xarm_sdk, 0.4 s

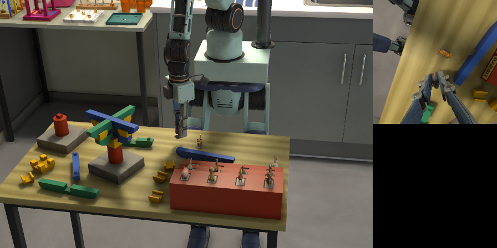R 373 -101 60, 0 0 -100, 79 61 0, 18. Base. Camera 1847 224 927, -85 -18 -49, -19 98 -3
arm.set_servo_cartesian([373.2, -100.9, 60.5, 180.0, 0.3, 127.8])
arm.set_gripper_position(111)
base.move(0.0, 0.0, 0.0)

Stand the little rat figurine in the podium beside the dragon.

arm.set_servo_cartesian([414.4, -27.1, 95.7, 180.1, 0.2, 96.8])
arm.set_gripper_position(0)
base.move(-0.1, 0.2, 0.0)
